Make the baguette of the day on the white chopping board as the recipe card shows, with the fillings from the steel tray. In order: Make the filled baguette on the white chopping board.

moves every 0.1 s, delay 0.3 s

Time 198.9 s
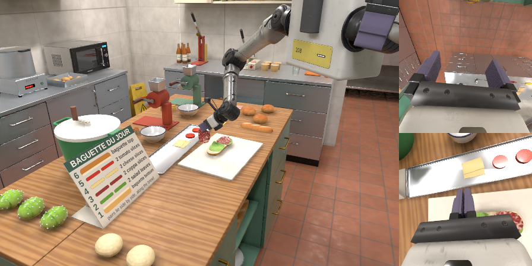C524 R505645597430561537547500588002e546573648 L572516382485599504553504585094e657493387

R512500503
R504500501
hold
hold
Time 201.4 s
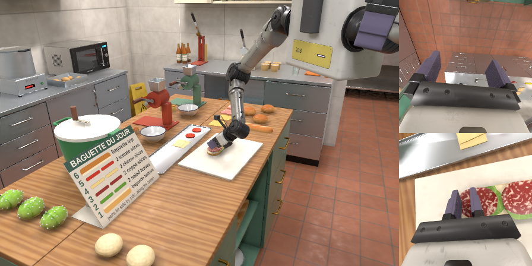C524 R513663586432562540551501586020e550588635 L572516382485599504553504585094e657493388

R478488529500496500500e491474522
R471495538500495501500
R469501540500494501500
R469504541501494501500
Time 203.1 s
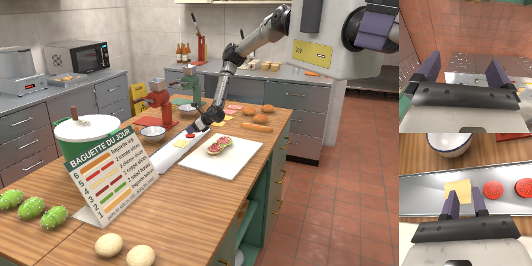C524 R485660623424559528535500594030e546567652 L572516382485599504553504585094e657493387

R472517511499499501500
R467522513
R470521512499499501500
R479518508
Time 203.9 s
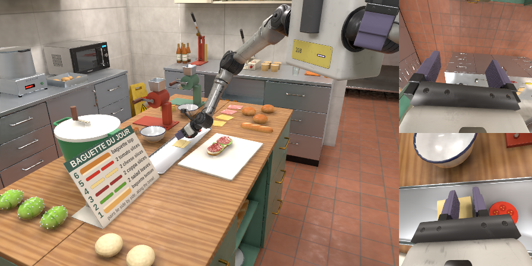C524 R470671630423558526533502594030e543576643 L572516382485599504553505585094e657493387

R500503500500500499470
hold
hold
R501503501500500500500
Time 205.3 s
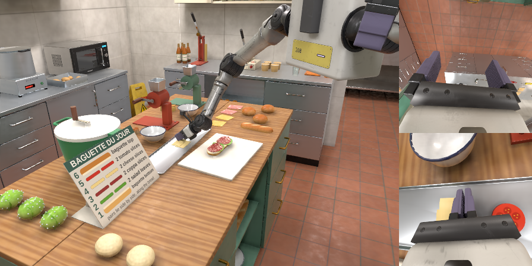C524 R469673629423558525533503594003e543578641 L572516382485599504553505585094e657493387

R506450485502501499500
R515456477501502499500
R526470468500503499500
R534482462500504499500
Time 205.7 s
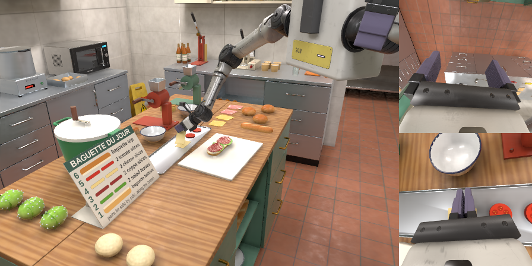C524 R469658627423559527534501594003e541568648 L572516382485599504553504585094e657493388

R539492459500505499500
R540496459500506499500
R541498459500506499500
R541498459500505499500e499523483
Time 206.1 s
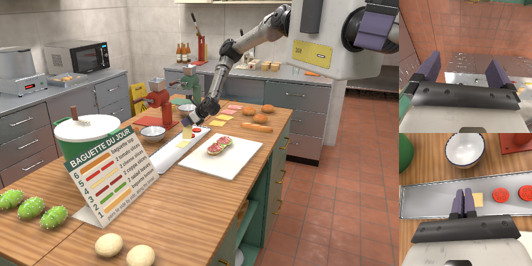C524 R481646613426560530538500592003e542562653 L572516382485599504553504585094e657493388

R540499460500505499500e499524480
R537498463500505500500
R530499470500504500500
R521500480500503500500
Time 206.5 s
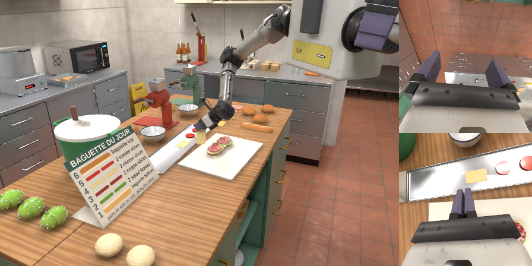C524 R498645596429561536545500589003e543570648 L572516382485599504553505585094e657493388

R510499490
hold
hold
hold
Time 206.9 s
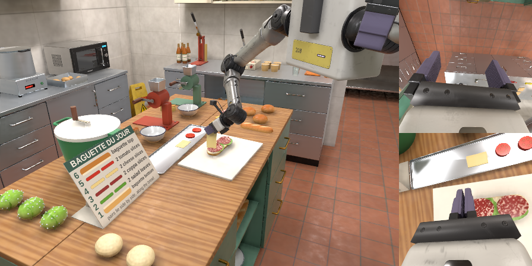C524 R509645585431561539550500587003e543579640 L572516382485599504553505585094e657493388

hold
hold
R501506502
R503513505
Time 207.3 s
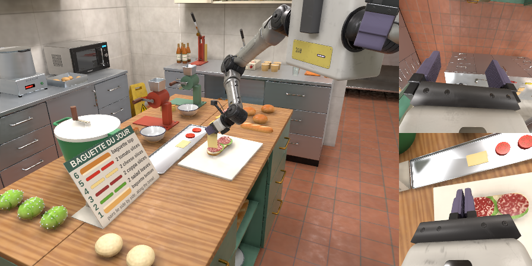C524 R509645585431561539550500587003e543580640 L572516382485599504553505585094e657493388

R506518510500500499500
R507520513
R508520515
R509520515
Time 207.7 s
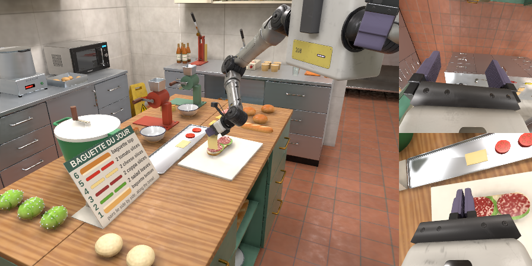C524 R510648586431561539550500587003e544580640 L572516382485599504553505585094e657493388

R510519516
R509518516
R508515514
R506512510500500500517
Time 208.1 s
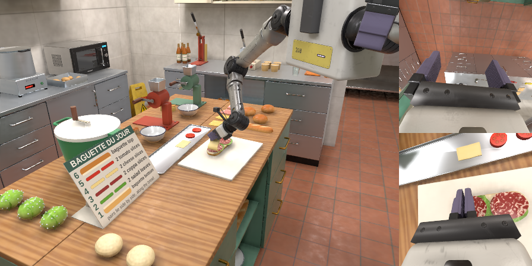C524 R514657593432562539549500587003e547581641 L572516382485599504553505585094e657493388

R503506506
R501502502
hold
hold
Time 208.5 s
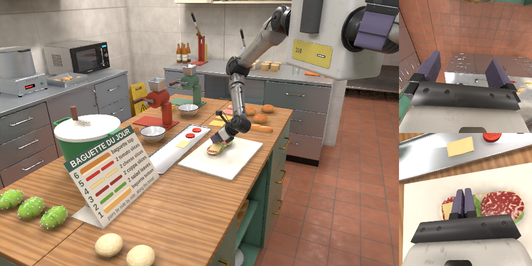C524 R516662598431561539549500587003e550582643 L572516382485599504553504585094e657493388

hold
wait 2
R499492501
R496484503500500500510
R484484514
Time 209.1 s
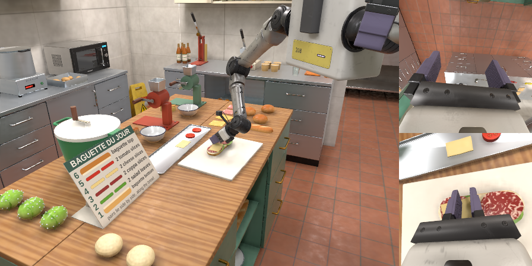C524 R516663598432562539549500587020e550582643 L572516382485599504553504585094e657493388

R471490524500499501500
R461497531501498502500
R459503532e491483508
R460507532500498501500e491486505
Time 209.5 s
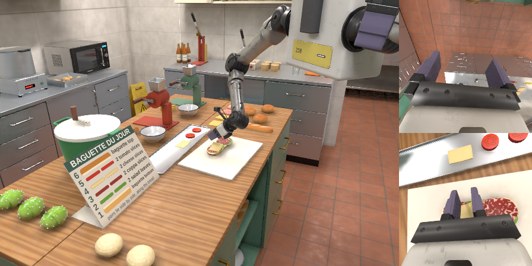C524 R512658602431562539549500587029e549578646 L572516382485599504553505585094e657493388

R462506531500498501500
R471504524
R481503516501499501500
R491502507
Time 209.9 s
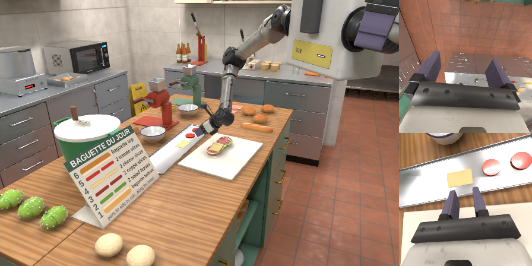C524 R495659615429560537547500588030e546571649 L572516382485599504553505585094e657493388

R497501502500500500500
hold
hold
R496504503
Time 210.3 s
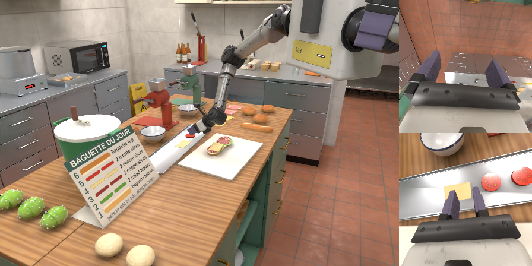C524 R488660621428559537546500589030e545570650 L572516382485599504553504585094e657493388

R490510506499499500500
R482518510499499501500
R478523513499499501500
R483523510
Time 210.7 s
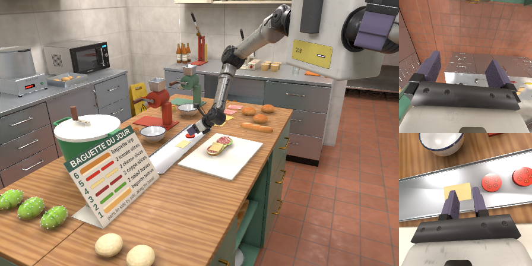C524 R487661622428559537546500589030e545570650 L572516382485599504553504585094e657493388

R490519506499500500500
R496515503
R499512501
R500507500
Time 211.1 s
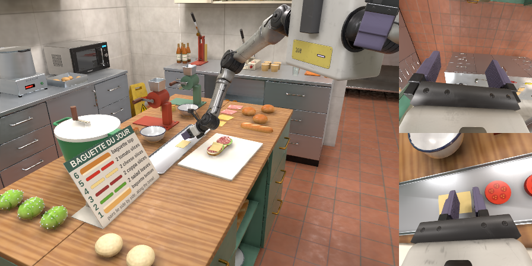C524 R479670626427559535545502589030e543575645 L572516382485599504553505585094e657493388

hold
R500503499500500500470
hold
hold
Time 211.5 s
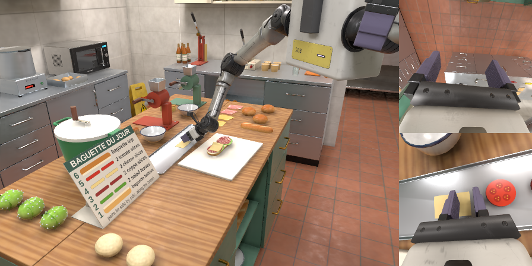C524 R479674627427559535545502589030e543578642 L572516382485599504553504585094e657493388

hold
R501503500
hold
hold
hold
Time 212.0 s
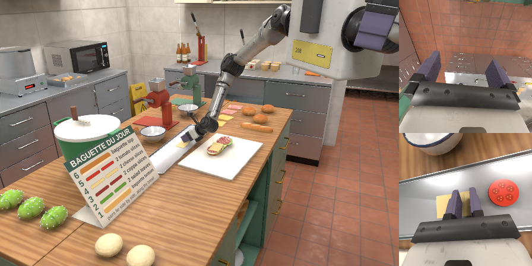C524 R478674626427558535545503589014e543578642 L572516382485599504553505585094e657493387

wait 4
R502495501
R502485500
R498469497501500499500
R497457495
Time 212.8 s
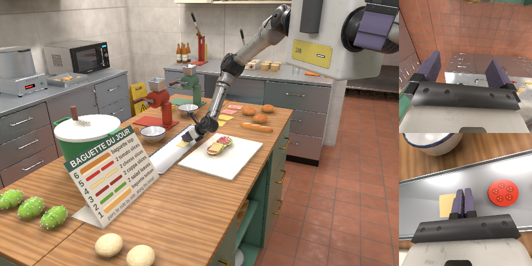C524 R478674626426558535545503589003e543578642 L572516382485599504553505585094e657493388

R504453491501500499500
R513455488
R526466483501501499500e502480514
R536477480e503489509
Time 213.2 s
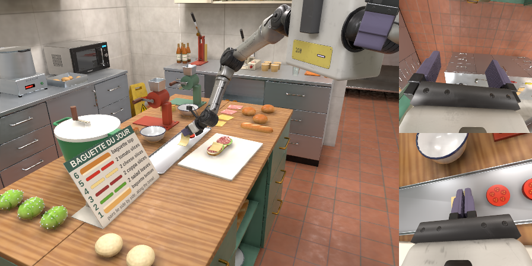C524 R478662625427559535545502589003e543570648 L572516382485599504553505585094e657493388

R544488477500501499500
R547495478500502499500
R548498478500502499500
R548499478500502499500
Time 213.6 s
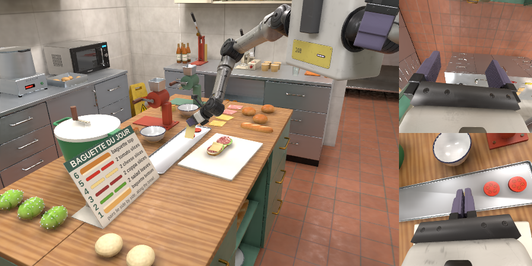C524 R488647618428560536545500589003e544562654 L572516382485599504553504585094e657493388

R547498479
R544498480500502499500
R534499484
R523500489
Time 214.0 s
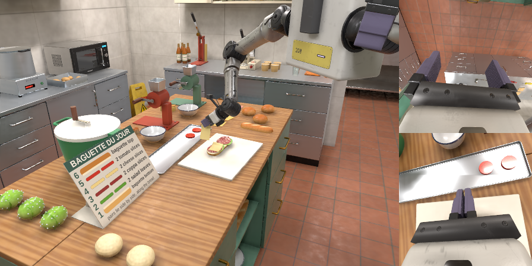C524 R507645609430561538548500588003e547565654 L572516382485599504553504585094e657493388

R511500495
hold
hold
hold
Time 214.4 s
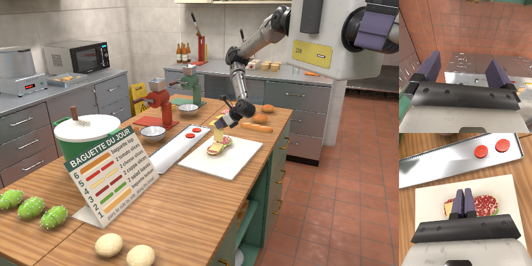C524 R522645602431561539549500587003e550571652 L572516382485599504553505585094e657493388

hold
R501506503
R503512506
R506518510
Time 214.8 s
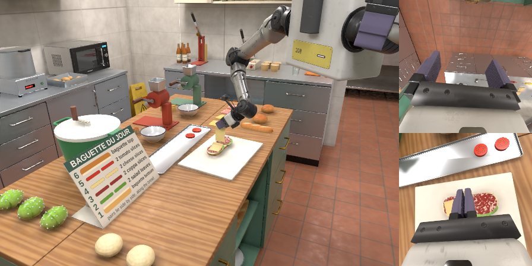C524 R523645602431561539549500587003e550572652 L572516382485599504553504585094e657493388

R508520512
R509520515
R509519516
R509518516
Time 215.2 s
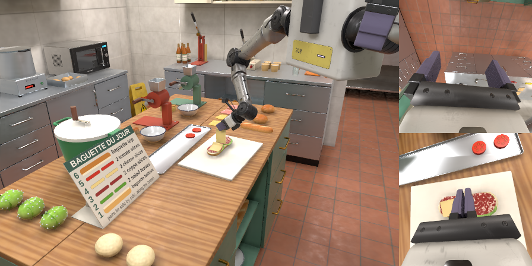C524 R524649604431561539549500587003e551573652 L572516382485599504553505585094e657493388

R509518516
R508516513499501500500
R506512510499501500517
R503506505
